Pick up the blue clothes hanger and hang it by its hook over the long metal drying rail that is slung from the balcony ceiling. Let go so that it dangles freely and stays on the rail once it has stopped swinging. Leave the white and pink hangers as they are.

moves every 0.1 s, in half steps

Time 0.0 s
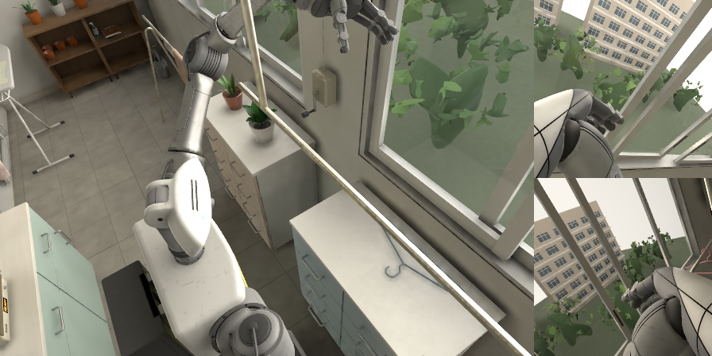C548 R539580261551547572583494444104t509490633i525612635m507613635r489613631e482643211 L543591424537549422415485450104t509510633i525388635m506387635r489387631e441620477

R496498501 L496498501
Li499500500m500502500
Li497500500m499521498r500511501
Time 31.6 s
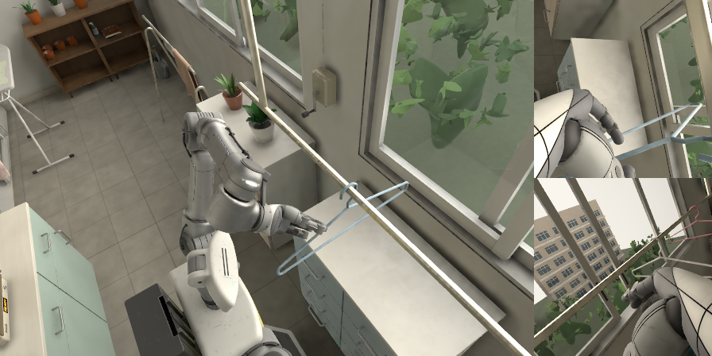C548 R539643261551547572583494444104t509490633i525612635m507613635r489613631e482705211 L512665359592529474506423436016t516472622i517426624m507453580r489457571e439646430

L487498524i500498500e483502517
L482500542t499504500i499496500
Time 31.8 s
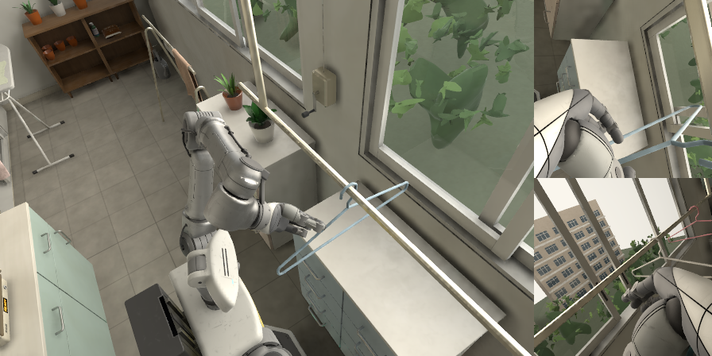C548 R539643261551547572583494444104t509490633i525612635m507613635r489613631e482705211 L512665361592529474506423436019t516474622i517425624m507453580r489456571e437646432

L476498557t500502500i500498500
L468498574t499505500i499495500
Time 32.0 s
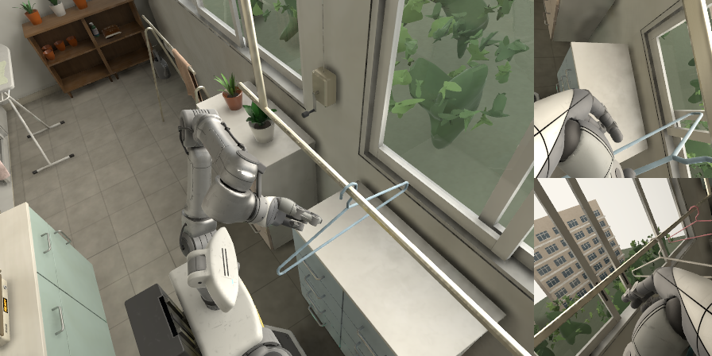C548 R539643261551547572583494445104t509490633i525612635m507613635r489613631e482705211 L510665366592529474506423436022t515476622i517422624m507453580r489456571e435648437

L464498585t500502500i500498500
L461500591t499505500i499495500
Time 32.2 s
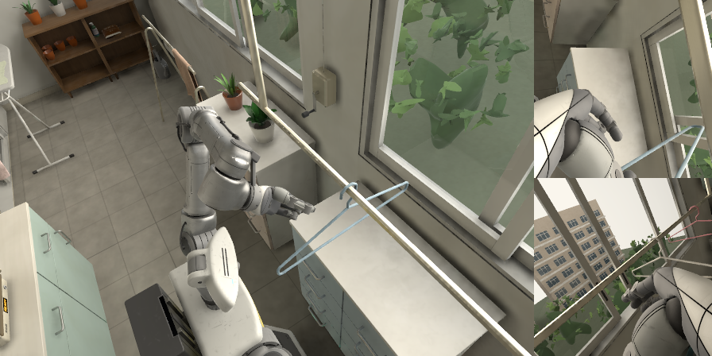C548 R539643261551547572583494445104t509490633i525612635m507613635r489613631e482705211 L506665375592529473506423436025t515478622i517420624m507453580r489456571e430650445

L462500587t500501500i500499500
L468498575t499504502i500496502e453532555
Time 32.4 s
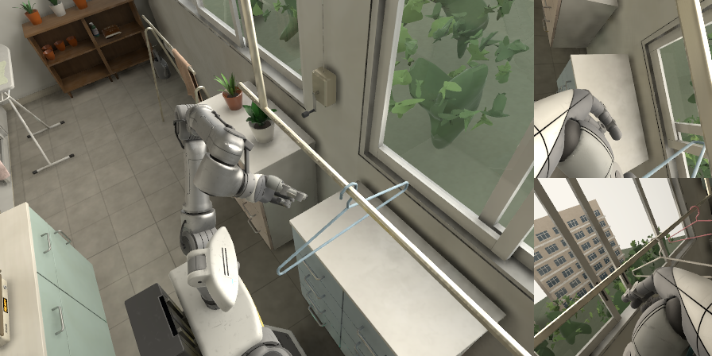C548 R539643261551547572583494445104t509490633i525612635m507613635r489613631e482705211 L503665384592529473506423437028t515480622i516418624m507453580r489456571e426654452

L475498558t500502500i500499500e460524540
L480498541t499505503i500495503
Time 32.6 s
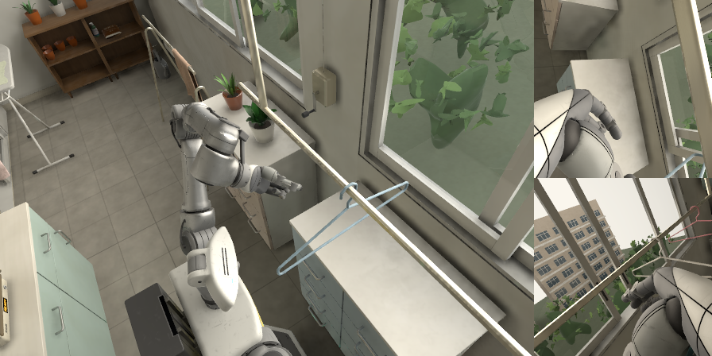C548 R539643261551547572583494445104t509490633i525612635m507613635r489613631e482705211 L500665391592529473506423437030t514482623i516417625m507453580r489456571e421657457

L487500526t498507506i499493506
Lt498507507i500493507
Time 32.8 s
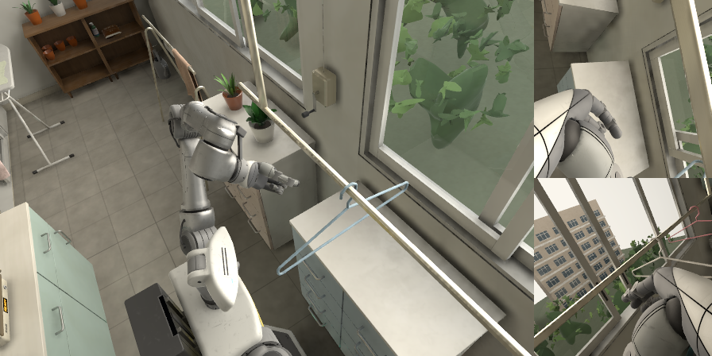C548 R539643261551547572583494445104t509490633i525612635m507613635r489613631e482705211 L499665393592529473506423436036t514485626i516413628m507453580r489456571e419658459

Lt499506505
hold
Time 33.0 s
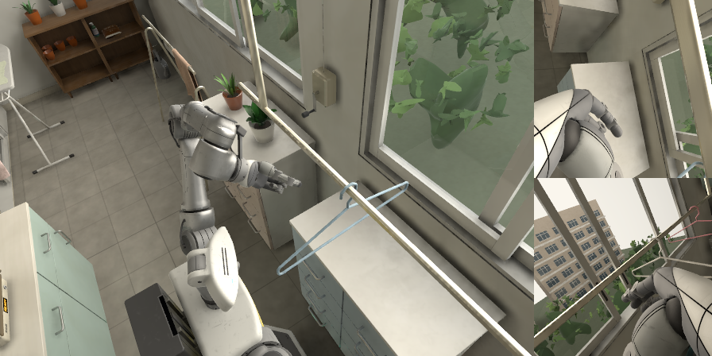C548 R539643261551547572583494445104t509490633i525612635m507613635r489613631e482705211 L499665394592529474506423436042t512489630i516409632m507453580r489456571e419659459

Lt500500501
Lt500499500
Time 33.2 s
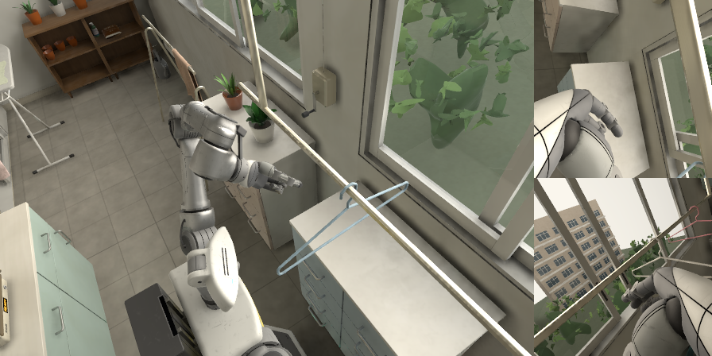C548 R539643261551547572583494444104t509490633i525612635m507613635r489613631e482705211 L499665394592529474506423436043t512490631i516409632m507453580r489456571e419659459

hold
hold
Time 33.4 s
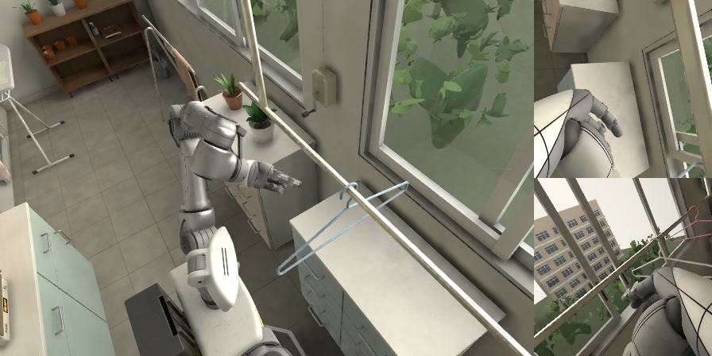C548 R539643261551547572583494444104t509490633i525612635m507613635r489613631e482705211 L499665394592529474506423436042t512489631i516409632m507453580r489456571e419659459

hold
hold
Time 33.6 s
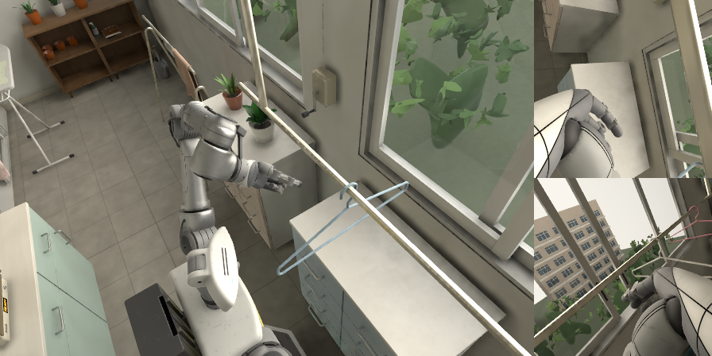C548 R539643261551547572583494444104t509490633i525612635m507613635r489613631e482705211 L499665394592529474506423436042t512489631i516409632m507453580r489456571e419659459

hold
hold
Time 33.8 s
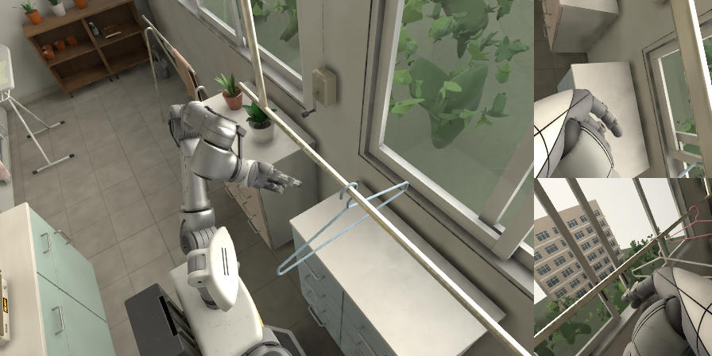C548 R539643261551547572583494444104t509490633i525612635m507613635r489613631e482705211 L499665394592529474506423436042t512489631i516409632m507453580r489456571e419659459

hold
hold
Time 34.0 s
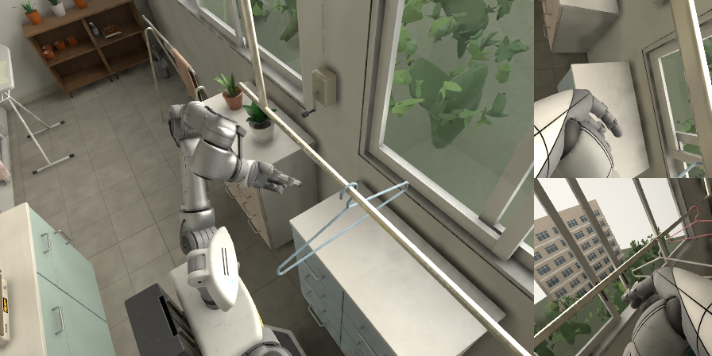C548 R539643261551547572583494444104t509490633i525612635m507613635r489613631e482705211 L499665394592529474506423436042t512489631i516409632m507453580r489456571e419659459

done
